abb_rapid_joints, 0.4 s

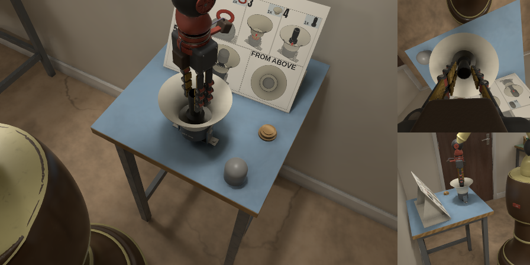R joints 50 8 39 95 0 38 168, 361 -396 163, 1 -1 -100, 62 78 0, 39. Torso joints 263. Camera -170 -491 795, 56 9 -83, 17 -99 1
MoveAbsJ [50.2,7.7,38.6,95.3,0.0,37.7,168.3], vmax, fine, tool0;
g_MoveTo 39.2;
Set_torso [262.5];

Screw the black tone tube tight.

MoveAbsJ [50.1,7.7,38.6,95.2,0.0,37.8,168.2], vmax, fine, tool0;
g_MoveTo 44.0;
